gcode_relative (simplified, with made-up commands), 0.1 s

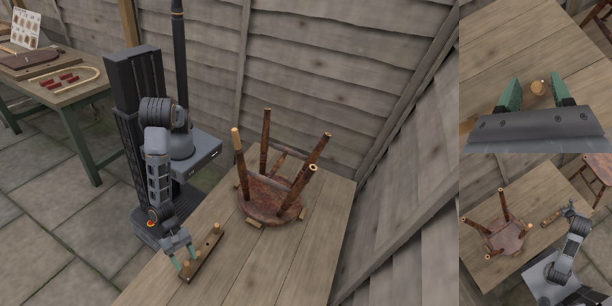R 430 -354 118, 75 -21 -62, -27 -96 0, 52. Base. Camera 735 -606 944, -41 64 -65, 81 58 6

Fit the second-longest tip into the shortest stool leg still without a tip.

G91 G1 X4.7 Y-0.8 Z-9.1
